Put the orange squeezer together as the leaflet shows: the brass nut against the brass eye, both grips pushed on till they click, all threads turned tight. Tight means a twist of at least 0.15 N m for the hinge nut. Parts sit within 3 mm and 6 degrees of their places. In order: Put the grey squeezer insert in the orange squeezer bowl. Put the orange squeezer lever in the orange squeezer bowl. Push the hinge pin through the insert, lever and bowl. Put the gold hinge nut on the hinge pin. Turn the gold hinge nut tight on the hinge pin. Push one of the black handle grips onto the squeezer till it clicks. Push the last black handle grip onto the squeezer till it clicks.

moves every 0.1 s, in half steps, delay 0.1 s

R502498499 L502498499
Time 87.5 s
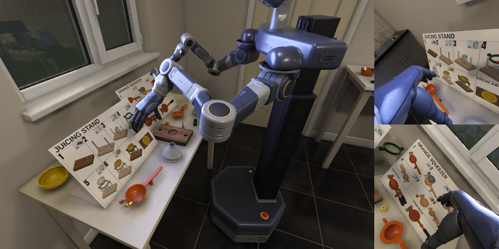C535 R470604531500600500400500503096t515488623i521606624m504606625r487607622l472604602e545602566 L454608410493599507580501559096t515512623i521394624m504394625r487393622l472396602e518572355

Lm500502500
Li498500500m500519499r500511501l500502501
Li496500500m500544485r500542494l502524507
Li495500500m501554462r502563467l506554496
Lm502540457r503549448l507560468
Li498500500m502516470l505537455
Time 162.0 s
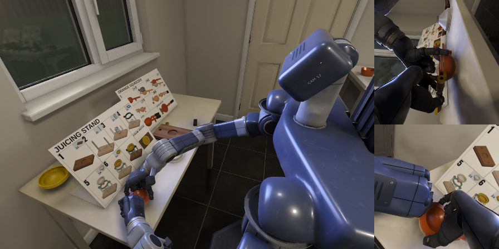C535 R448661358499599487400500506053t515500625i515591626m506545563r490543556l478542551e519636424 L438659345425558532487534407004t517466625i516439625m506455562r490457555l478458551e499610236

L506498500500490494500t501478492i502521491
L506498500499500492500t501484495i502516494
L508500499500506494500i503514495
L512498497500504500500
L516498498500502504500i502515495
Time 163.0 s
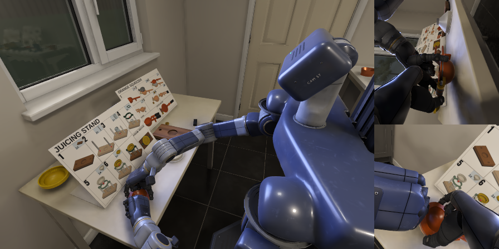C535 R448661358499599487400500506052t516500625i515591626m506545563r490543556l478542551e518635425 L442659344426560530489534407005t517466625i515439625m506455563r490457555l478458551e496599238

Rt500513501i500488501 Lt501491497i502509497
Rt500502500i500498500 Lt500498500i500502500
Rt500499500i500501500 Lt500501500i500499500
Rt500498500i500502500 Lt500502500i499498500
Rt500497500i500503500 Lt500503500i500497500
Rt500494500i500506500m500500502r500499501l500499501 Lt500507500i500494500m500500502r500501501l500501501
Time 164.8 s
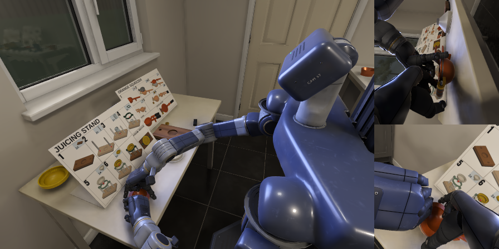C535 R448660358499599487400500506070t515489623i515604624m506543574r490540566l479539559e518635425 L442659344426560530489534407019t516477624i515430625m506456573r490460566l479460559e496599237

hold
Li500500501
hold
hold
L501494502
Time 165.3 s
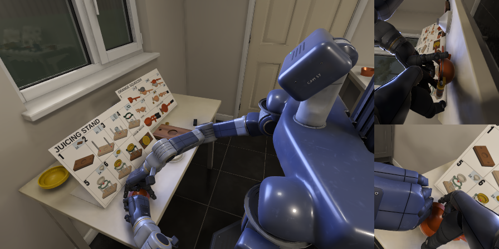C535 R448660358499599487400500506070t515489623i515604624m506543574r490540566l479539559e518635425 L442659344426560530489534407019t516477624i515430626m506456574r490460566l479461560e496599238

L494480502
R503494501 L488468503
R503484501 L486464504
R502472499 L490470502
R502460499 L496482502
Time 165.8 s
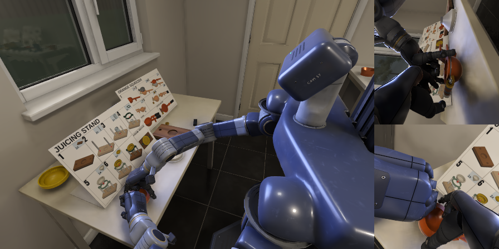C535 R448659358499599487400500507070t515489623i515604624m506543574r490540566l479539559e518634425 L440653344426561530489534407019t516477624i515430626m506456574r490460566l479461560e495595238

R503456501
R503462501
R503474501
hold
hold
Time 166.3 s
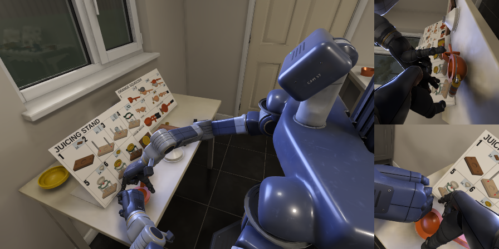C535 R448650358499599487400500507070t515489623i515604624m506543574r490540566l479539559e515630424 L439651344426560530489534407019t516477624i515430626m506456574r490460566l479461560e496593238

hold
hold
R509496516t500505501i500498501 L499494507502502490500
R518492534498502501500t500514501i500489501 L494486516504504479500
R530490557498506501500t500514501i500488501e527508545 L489480526506506467500
R539486577496508502500t500511500i500488500 L488476533508508458500
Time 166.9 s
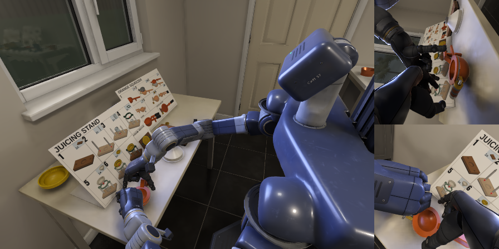C535 R449649362499599487400500507061t515495625i515599625m506543574r490540566l479539559e517631426 L438650346432565532491536407019t516477624i515430626m506456574r490460566l479461560e495595238

R542486591494508502500t500511500i500489500 L488474533509508453500e475536519
R543486597494510502500t500511500i500488500 L486472534509508453500e467524529
R538488601493512503500t500511500i500488500 L487472536510510452500e464518532
R531492604493514503500t500501500i500498500 L487476536510510452500
R525496607490516502500t501508499i501492499m500500498r500500498l500500499 L487476536511508454500
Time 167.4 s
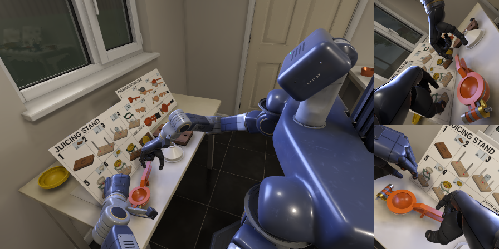C535 R460645386495598482401498517032t515514625i515579626m506543574r490540566l479539559e532636443 L435644355469585543502546411019t516477624i515430626m506456574r490460566l479461560e488602244

R519498607488518503500t500502500i500497500m501500500r500500501l500500501e570524532 L486476534509508455500e462530548
R515498609489520505500t500503500m500500501r500500501l500500501e567520526 L489482526507508465500e470538543
R513500609491520504500t500505499i500494499m500500501r500500501l501500500e562520518 L492488518504504474500e479532533
R514500607489520505500t500501500i499500500e556520514 L498494510503502486500
R514500607489520505500e550516510
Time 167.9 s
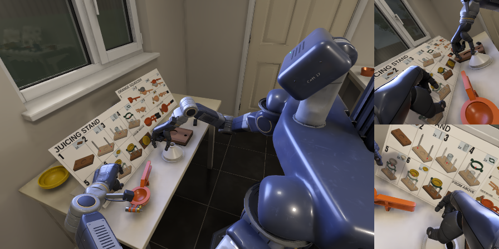C535 R464645416487596474406497534024t515519624i515573625m506543574r490540566l479539560e552644450 L433639364504586551514550414019t516477624i515430626m506456574r490460566l479461560e480610255

R513500609489520505500e544512508
R512500608489520505500i500501500e539508505
R512502606489520505500e532504504 L502498499
R510502606491518504500e525500507
R506502608491516504500e515494509
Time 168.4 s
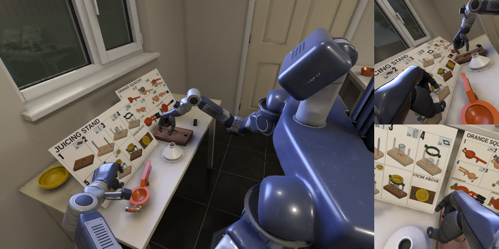C535 R467645446477591466414498551025t515519625i515574625m506543574r490540566l479539559e564647452 L433639364506586551514550414019t516477624i515430626m506456574r490460566l479461560e479610256

R499504607493516505500e506490510
R494508604495514504500e499482513
R489510604494510502500
R485512604494508502500
R481516599497508503500
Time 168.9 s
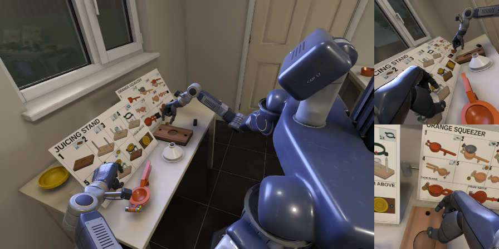C535 R466647475470588463422500562025t515519625i515575625m506543574r490540566l479539559e565643456 L433639364506586551514550414019t516477624i515430626m506456574r490460566l479461560e479610256

R483526583499508503500
R486536564
R491538536500502500500
R498532512
R499518498501502502500
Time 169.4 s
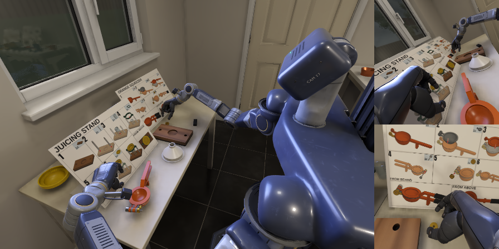C535 R461655496468586462425501566025t515519625i515575625m506543574r490540566l479539559e559637458 L433639364506586551514550414019t516477624i515430626m506456574r490460566l479461560e479610256

R501504497
hold
hold
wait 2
R501498497 L501500497
R500498496
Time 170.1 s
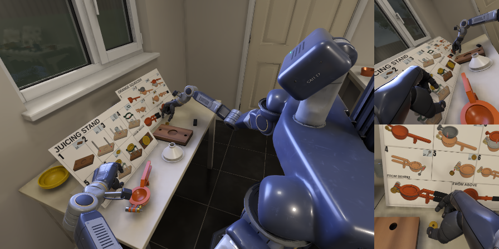C535 R461658496467586462425500566025t515519625i515575625m506543574r490540566l479539559e560639457 L433639364506586551514550414019t516477624i515430626m506456574r490460566l479461560e479610256

L501500497
hold
hold
R504508498
R506518498
R506526500502500499500
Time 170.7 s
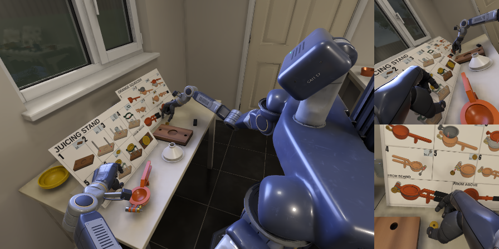C535 R461658496467586462425500566025t515519625i515575625m506543574r490540566l479539559e560640457 L433639364506586551514550414019t516477624i515430626m506456574r490460566l479461560e480611255

R506528500e507508497
R504526498
R502520499500502500500
R502510499
hold
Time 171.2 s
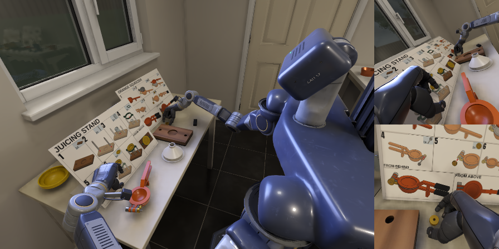C535 R462666496467587463426500567025t515519625i515575625m506543574r490540566l479539559e561642455 L433639364506586551514550414019t516477624i515430626m506456574r490460566l479461560e480611255

R502500499
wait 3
Rt499509500i500492500
Rt499512500i500488500
Rt499513500i500488500
Rt500504499i501496499
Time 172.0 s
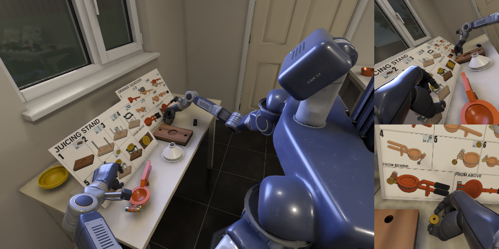C535 R462666496467587463426500567015t516525625i515568626m506543574r490540566l479539559e561642455 L433639364506586551514550414019t516477624i515430626m506456574r490460566l479461560e480611256

Rt500511497i502490497m500500498r500500498l500500498
Rt501518494i503483494m500500497r500500497l500500497
Rt500514496i501487496m500500497r500500497
Rt500508498i501493498m500500497r500500497l501500497
Rm500500497r500500497
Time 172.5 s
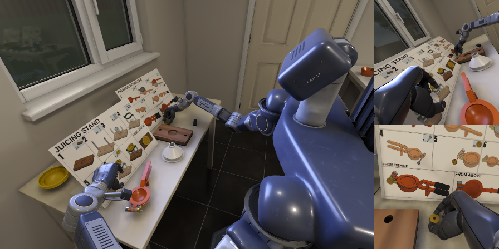C535 R462666496467587463426500567009t516529624i515564625m506544571r490540563l479539557e561642455 L433639364506586551514550414019t516477624i515430626m506456574r490460566l479461560e480611256

Rm500500497r500500497l501501498
Rm500500497r500500497l500500498
R503490497
R503476497500498500500m500500497r500501497l500501498
R508458484501492497500 L502504499
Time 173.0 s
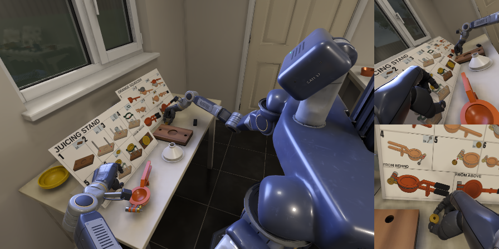C535 R462665496467587463426500567009t516529624i516564625m507544567r490540559l479539553e562642455 L433639364506586551514550414019t516477624i515430626m506456574r490460566l479461560e480611255

R517446463501482491500m500500497 L500512500
R526448444501470487500t500509498i501491498m500501498r500501499l500501499 L499520498
R534454425501460482500t500511497i501489497m500501498 L501522497
R539458412500454480500t501513496i502487496r499501499 L502516499
R539458408502452478500t501515495i502485495r499501499e494470516
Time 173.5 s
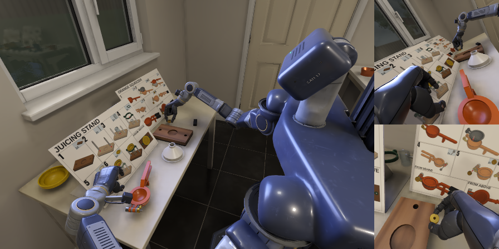C535 R469653481487590458412509546010t516530624i516564625m507545563r490542557l479541551e562638458 L433643364506586551514550414019t516477624i515430626m506456574r490460566l479461560e480613256

R536462409503450477500t501516495i502483494l500501500e485466515
R528468412504448479500t502518494i503481493r500501499e474464511
R519476416507448480500i503482494
R513482423511448480500 L501500497
R507486428513448479500
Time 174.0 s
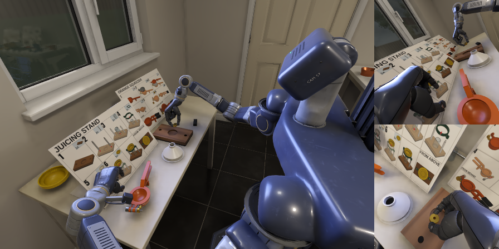C535 R478645458524591467404527503009t516530624i516564625m507545563r490543556l478542551e558630461 L433644364506586551514550414019t516477624i515430626m506456574r490460566l479461560e480614256

R502490432514448481500e452456499
R498494434515448483500e463440505
R497496436515450485500t501512497i502487496e466428506
R498496438519450488500t501514496i502485495e462432498
R500494437520450490500t501516495i503483494e459442489
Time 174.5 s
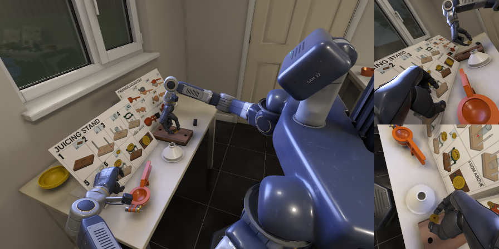C535 R479643441549587499419545463009t516530624i515564625m507545563r490543556l478542551e547616462 L433644364506586551514550414019t516477624i515430626m506456574r490460566l479461560e480614256

R499494435520450492500t500510497i501489497e456442484
R502494436521450493500t500507498i501493498e457446479
R502494436520450496500e458446476
R504494438521450498500e463448474
R506492437522450500500t500509498i501491498e461462469
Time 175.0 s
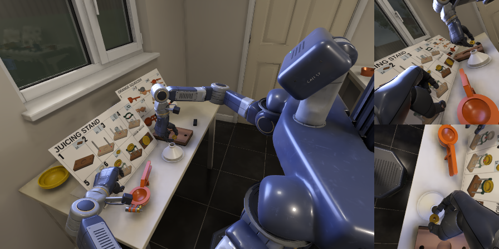C535 R479641425544580541447560440010t516529624i515564625m507545563r490543556l478542551e536600458 L433644364506586551514550414019t516477624i515430626m506456574r490460566l479461560e480614256

R506492437522450502500t500508498i501492498e459478465
R505492439521450504500e466466466
R506494441520450507500e474452468
R508494440519450509500t500509498i501491498e476462469
R508494442518450512500t500507498i501492498
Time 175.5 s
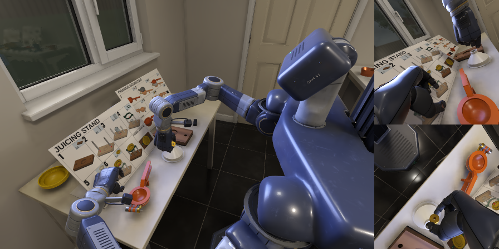C535 R478639409514568572475572436010t516529624i515564625m507545563r490543556l478542551e526589449 L432644364506586551514550414019t516477624i515430626m506456574r490460566l479461560e480614256

R508494442519450514500
R507494443517450515500
R503496445515450515500
R497498447514450518500
R491502447512450519500e486488476
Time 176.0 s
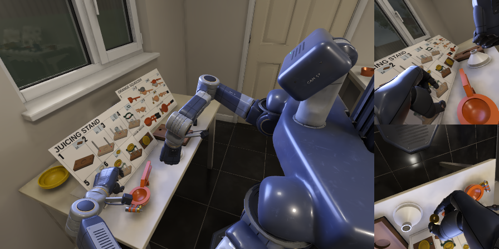C535 R477637394468554578495581441010t516529624i515564625m507545563r490543556l478542551e520584440 L432644364506586551514550415019t516477624i515430626m506456574r490460566l479461560e480614256

R485506448510450520500e487496479
R477508449508450520500t500509498i502491497e488514486
R468512450507450521500t500507499
R462514451505450522500t500510498i501490497
R458514450503448523500t500509498i501492498
